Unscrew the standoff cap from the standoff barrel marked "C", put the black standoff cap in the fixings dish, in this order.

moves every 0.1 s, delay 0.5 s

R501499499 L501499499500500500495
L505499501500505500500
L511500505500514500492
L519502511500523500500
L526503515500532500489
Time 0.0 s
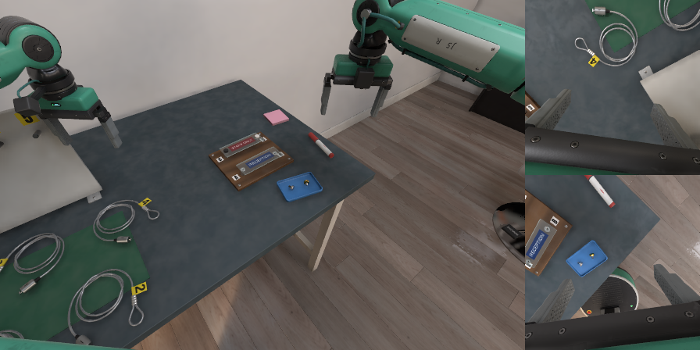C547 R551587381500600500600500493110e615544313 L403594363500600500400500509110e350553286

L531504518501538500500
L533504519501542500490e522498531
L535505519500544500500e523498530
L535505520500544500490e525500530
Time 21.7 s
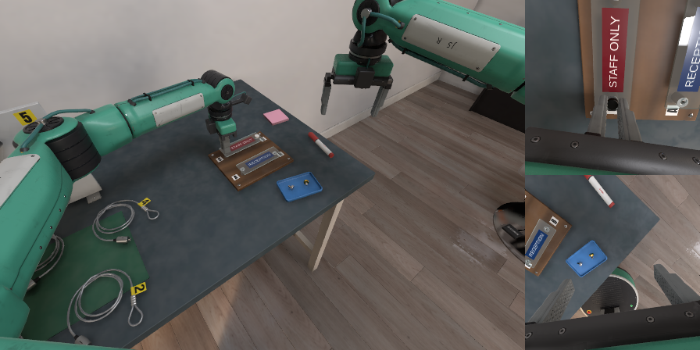C547 R551586381500600500600500493110e615543312 L471636404500600500550500414015e410574334

L500499499500555499500e503499501
L499499499500555500500
L499499499500555500500
L500499499500555500500e503497501
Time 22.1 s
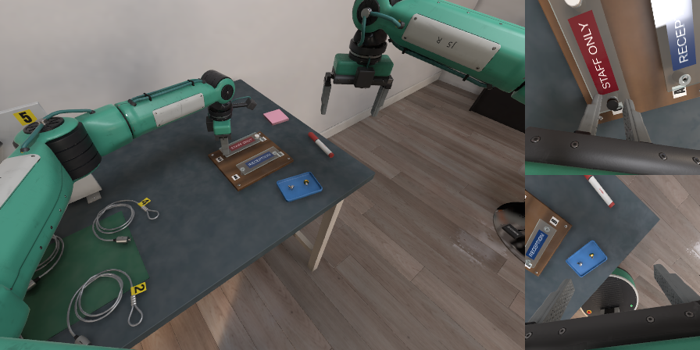C547 R551586381500600500600500493110e615543312 L471636404499600500491500400030e409573334

L500499499500555500500
L500498499500555500500
L500500498500555500500
L500500499500555500500e504498501
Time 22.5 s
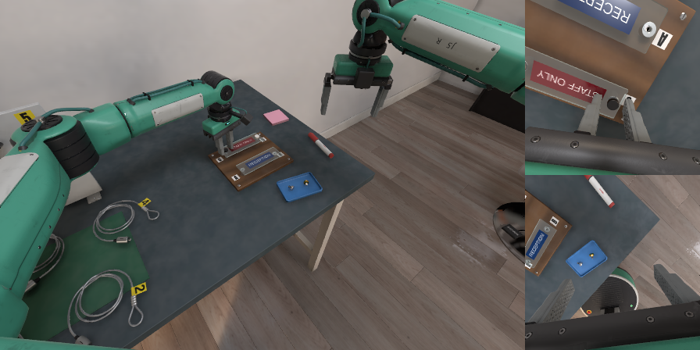C547 R551587381500600500600500493110e615544312 L471636404500600500421500439030e409573334

L499499499500555500500
L500498499500555500500
L500499498500555500500e503498501
L500499499500555500500
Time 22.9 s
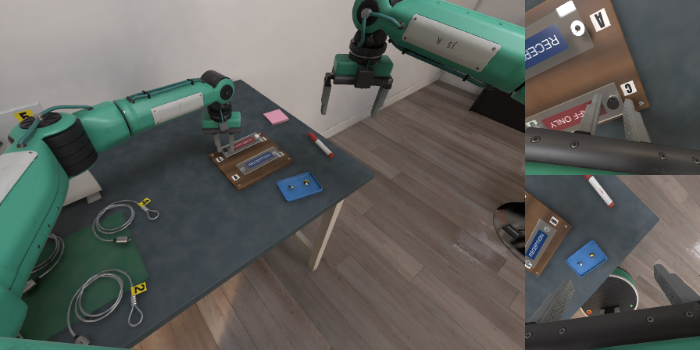C547 R551586381500600500600500493110e615543312 L471636404500600500402500518030e409572334

L500498499500555500500
L500499499500555500500
L499499499500555500500e504499501
L500499499500555500500
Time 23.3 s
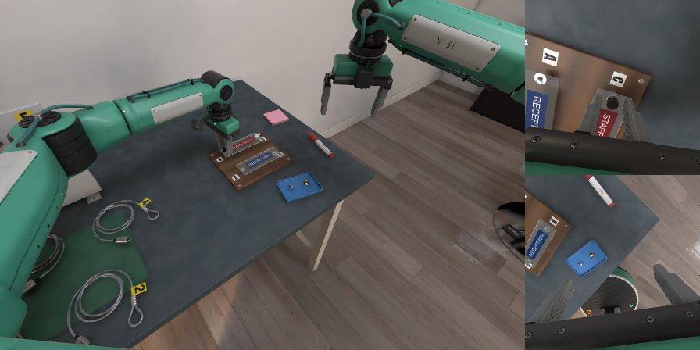C547 R551587381500600500600500493110e615544312 L471636404500600500447500585030e409571334

L500499499500555500500
L500500498500555500500e503498501
L500499499500555500500
L499498499500555500500
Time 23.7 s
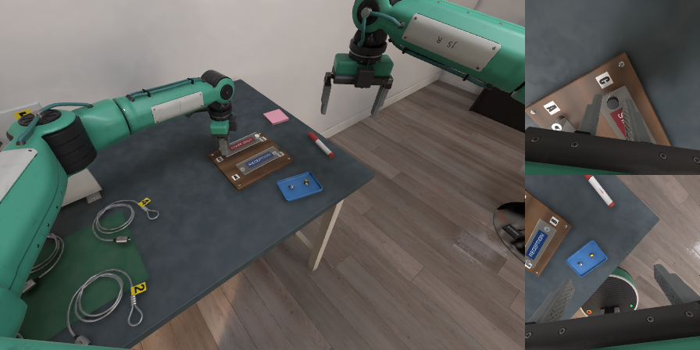C547 R551586381500600500600500493110e615543312 L471636404500600499526500596030e409570334

L500499499500555499500
L499499499500555499500e503500501
L499499499500552500470
L500499499500533500500
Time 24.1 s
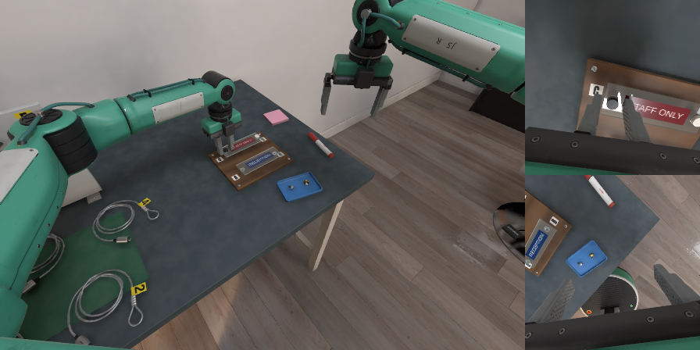C547 R551586381500600500600500493110e615543312 L471636404499600500589501545030e410569334

L500500498500513500500
hold
hold
L500500498500477500500e505500502
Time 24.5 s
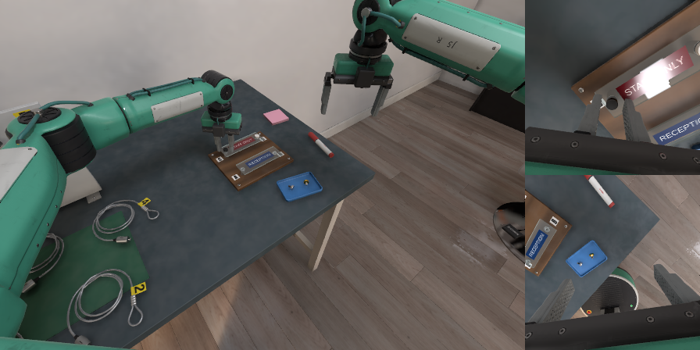C547 R551586381500600500600500493110e615543312 L471636404500600500594500465028e409569334

L500500498500454500500
L500500498500446500500
L500500498500445500500e504503501
L500500498500445500500
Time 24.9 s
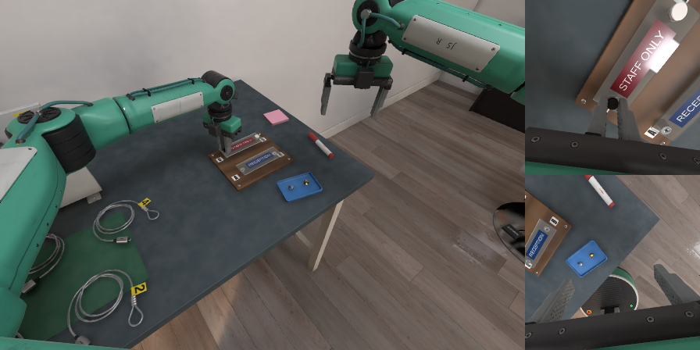C547 R551587381500600500600500493110e615544312 L471636404500600500584500446014e409569334

L500500498500445500500
L500500498500445500500e503502501
L500500498500445500500
L500500499500445500500
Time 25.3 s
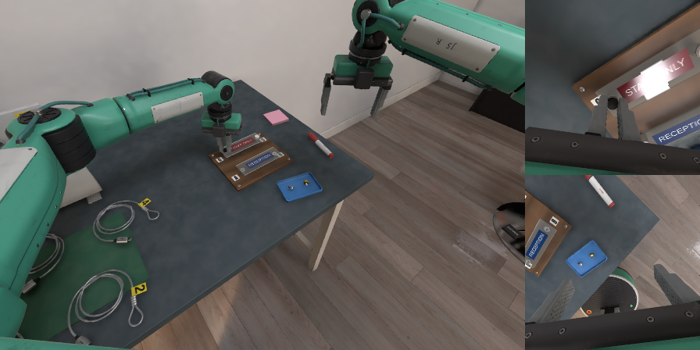C547 R551587381500600500600500493110e615544312 L471636404500600500600500507014e409570334

L500500499499445500500e505501501
L500500499500445500500
L500500499500445500500
L500500499499445500500
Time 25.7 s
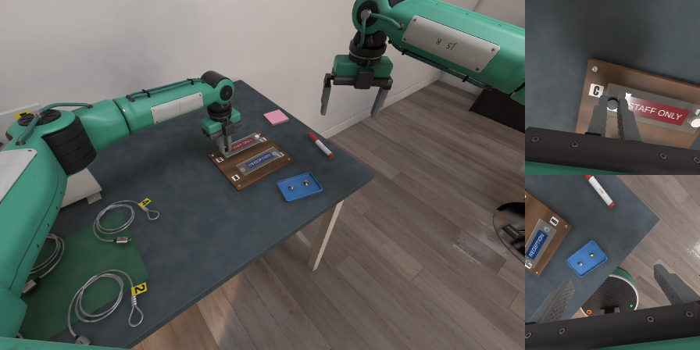C547 R551586381500600500600500493110e615544312 L471636404500600500562500578014e409570334

L500500499500445500500e504502501
L500500499500445500500
L500500499500445500500
L500500499500445500500e504502501
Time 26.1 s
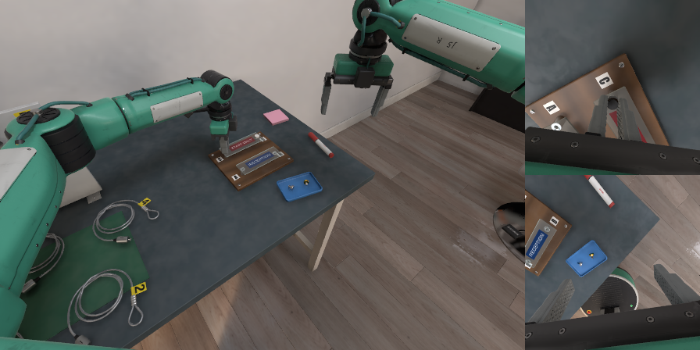C547 R551586381500600500600500493110e615543313 L471636404500600500484500599014e409570334

L500500499500446500500
L500500499500446500500
L500500499500445500500
L500500499501445500500e502502500
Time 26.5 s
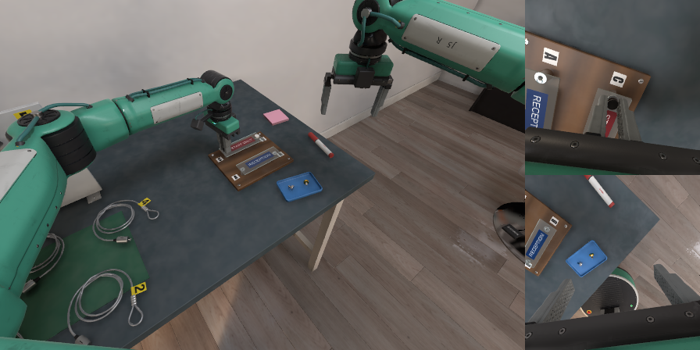C547 R551586381500600500600500493110e615543313 L471636404500600500416500555014e409571334

L500500499501445500500
L500500499500445500500
L500500499500445500500e504503500
L500500499500445500500
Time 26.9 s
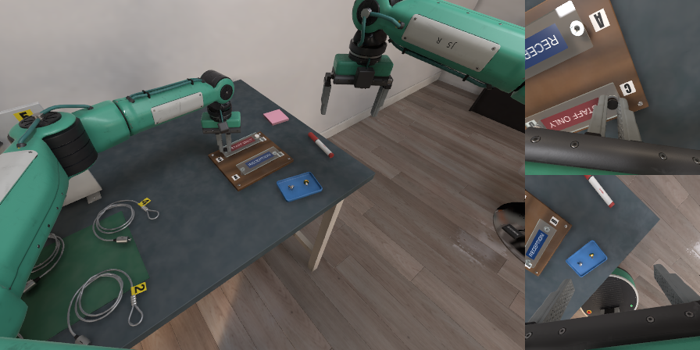C547 R551586381500600500600500493110e615543313 L471636404500600500403500476014e409572334

L500500499500446500500
L500500499500445500500e504505500
L500500499500448500500
L500500499500465500500
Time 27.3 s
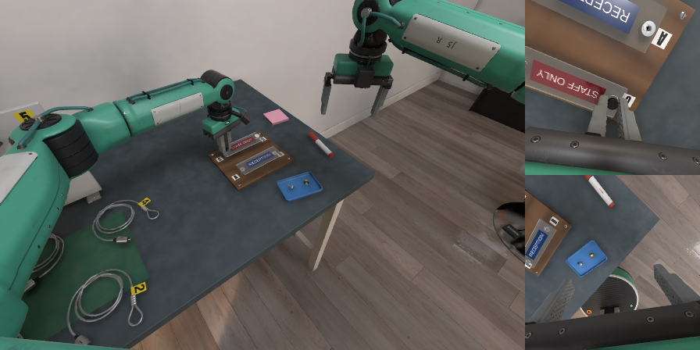C547 R551586381500600500600500493110e615543313 L471635404500600500452500412014e409573334

L500500499500487500516
L500500499500517500500e503498501
L500500499500542500500
L500498499500553500500
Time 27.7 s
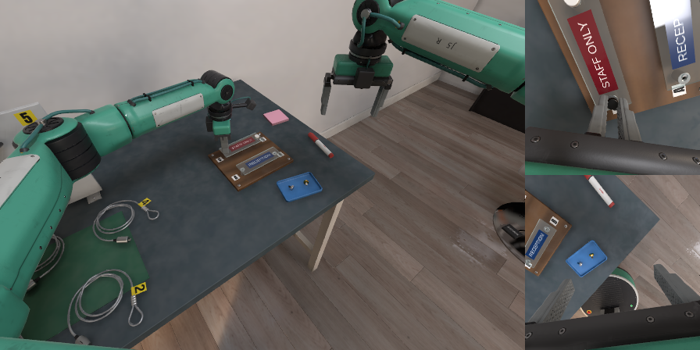C547 R551587381500600500600500493110e615544313 L471636404500600500532500405014e409575334

L500498498500555500500e503498501
L500499499500556499500
L500499499500556499500e502497501
L499499499500555500500
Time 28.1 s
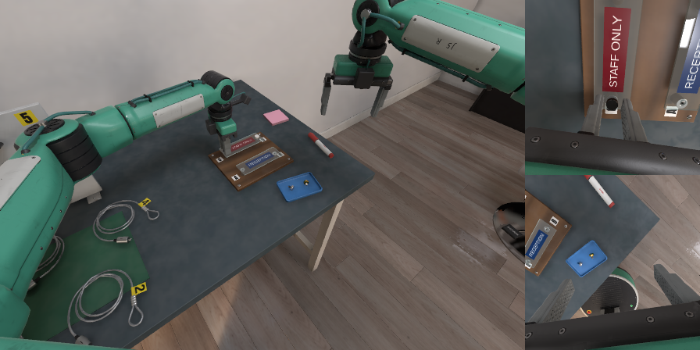C547 R551587381500600500600500493110e615544312 L471636404500600500533500405030e409574334

L499498499500555500500
L500499499500555500500e504499501
L500500499500555500500
L500499499500555500500
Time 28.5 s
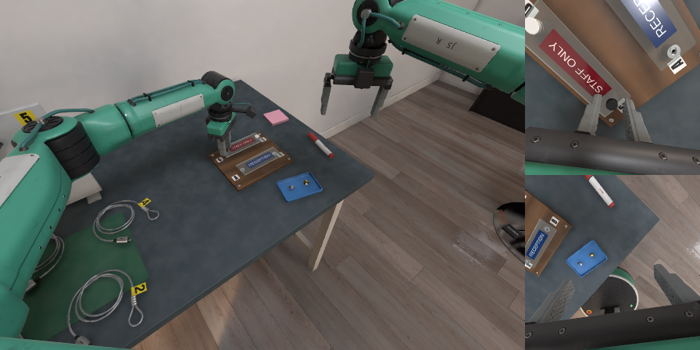C547 R551587381500600500600500493110e615544313 L471636404500600500452500412030e409573334

L500499498500555500500e503499501
L500499499500555500500
L499499499500555500500
L500499499500555500500e505499502
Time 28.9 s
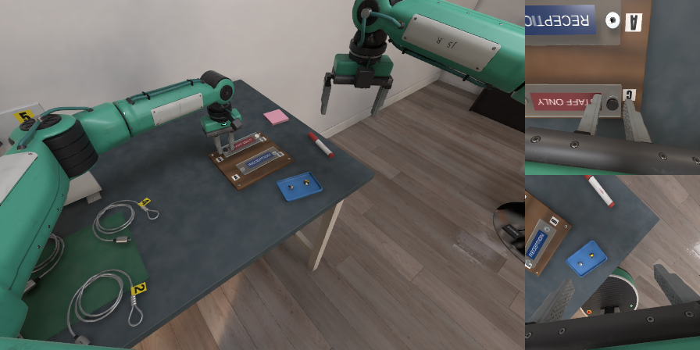C547 R551587381500600500600500493110e615544312 L471636404500600500403500476030e409572334

L500499499500555500500
L500499499500555500500
L500499498500555500500e503497501
L500499499500555500500
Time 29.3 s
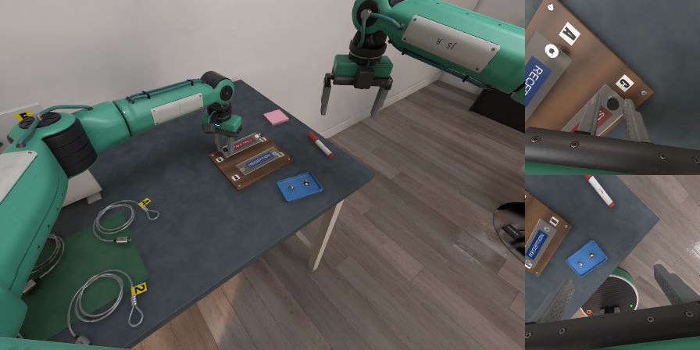C547 R551587381500600500600500493110e615544312 L471636404500600500417500556030e409572334

L499498499500555500500
L500499499500554500500
L500499499500555500500e504498501
L500499499500555500500
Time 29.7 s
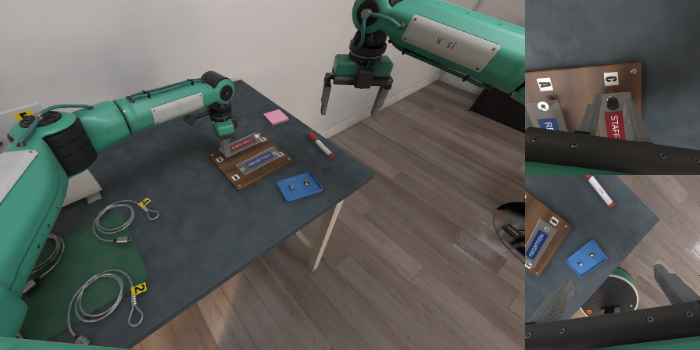C547 R551587381500600500600500493110e615544312 L471636404500600500485500599030e409571334

L500499499500555500500
L500500498500555500500e504501501
L499499499500555499500
L499498499500555499500
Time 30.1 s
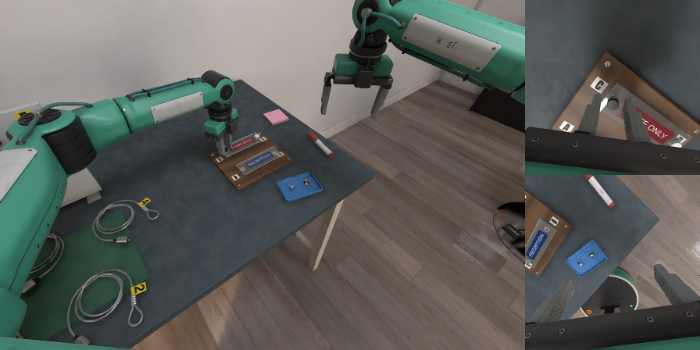C547 R551586381500600500600500493110e615543312 L471636404500600499563501578030e409570334

L500499499500551500470e504500501
L500499499500533500500
L500499499500514500500
hold
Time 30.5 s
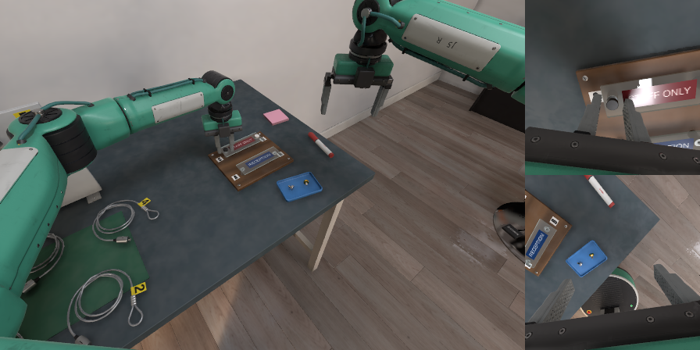C547 R551587381500600500600500493110e615544312 L471637404499600500600501506030e409570334

hold
hold
hold
L500499498500477500500
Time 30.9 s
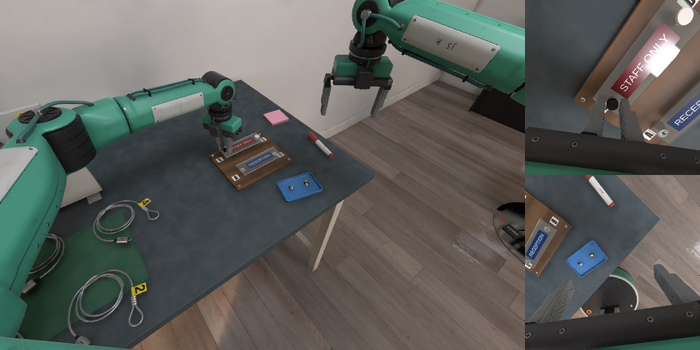C547 R551587381500600500600500493110e615544312 L471636404500600500585500448015e409569334

L500499498500454500500e503500501
L500499498500446500500
L500500498500445500500
L500499498500445500500
L500499498500445500500e504501501
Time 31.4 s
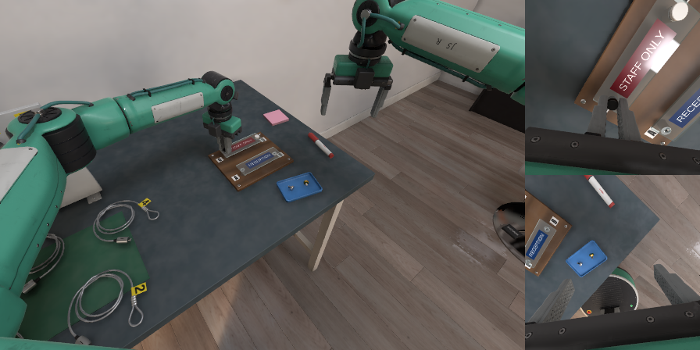C547 R551587381500600500600500493110e615544312 L471636404500600500591500458015e409570334

L500499498500445500500
L500499498500445501500
L500499498500445501500e505504501
L500500498500445500500
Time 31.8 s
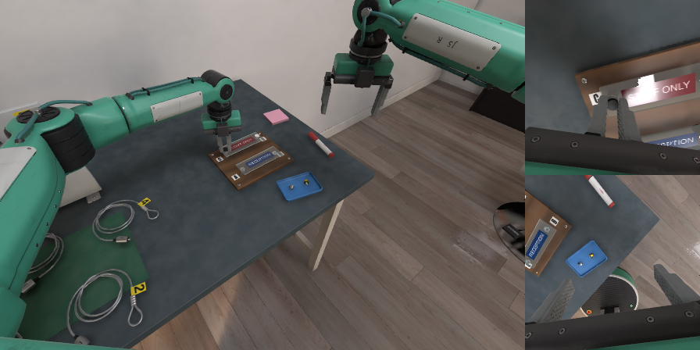C547 R551586381500600500600500493110e615543312 L471636404500600500592500538015e409570334

L500500498500445500500e505501502
L500500498500445500500
L500500498500445500500
L500499498500445500500e504504501
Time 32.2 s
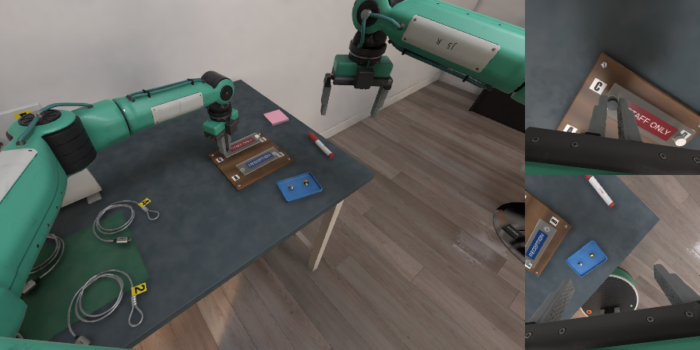C547 R551587381500600500600500493110e615544312 L471636404500600500535500594015e409571334

L500500498500446500500
L500500498500446500500e504503501
L500500498500445500500
L500500498500445500500e504503501
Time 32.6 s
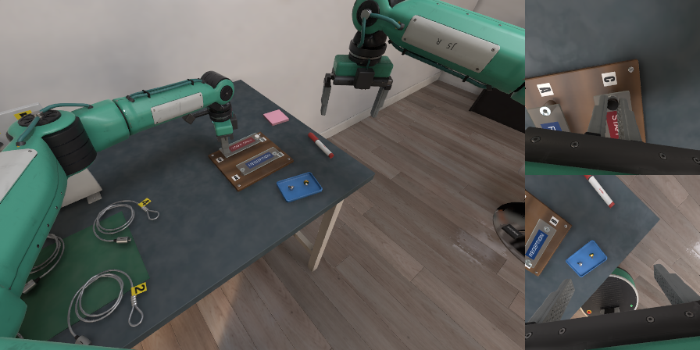C547 R551587381500600500600500493110e615544312 L471636404500600500454500589015e409571334

L500500498500445500500
L500500498500446500500e504503501
L500500498500445500500
L500500498500445500500
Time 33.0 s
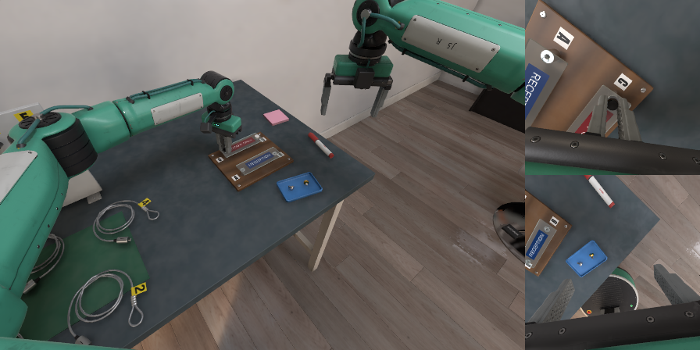C547 R551587381500600500600500493110e615544312 L471636404500600500404500527015e409572334

L500500498500445500500e504503501
L500500498500445500500
L500500498500445500500
L500500498500446500500e504502501
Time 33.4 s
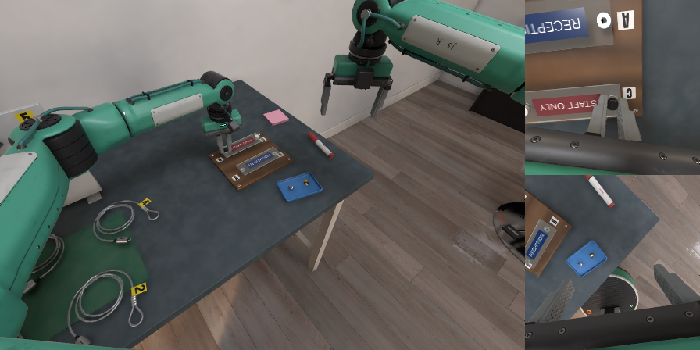C547 R551587381500600500600500493110e615544312 L471636404500600501415501447015e409573334

L500500498499446500500
L500500498499448500500
L500500498500464500500
L500500498500487500516
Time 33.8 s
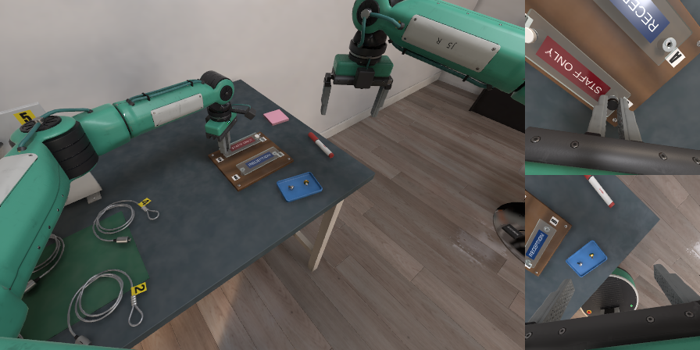C547 R551587381500600500600500493110e615544312 L471636404500600501482501402015e409574333

L500500498500517500500e504498502
L500499499500542500500
L499498500500553500500
L500498499500555500500e504498502
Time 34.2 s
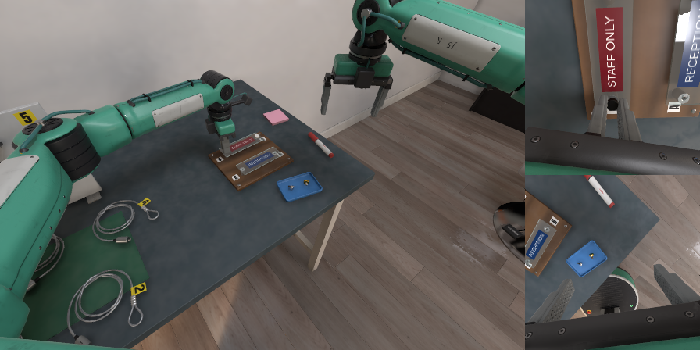C547 R551586381500600500600500493110e615543312 L471636404500600501549501413015e409575333

L500499499500555500500
L500498499500555500500
L499499499500555500500e504498502
L499499499500555500500
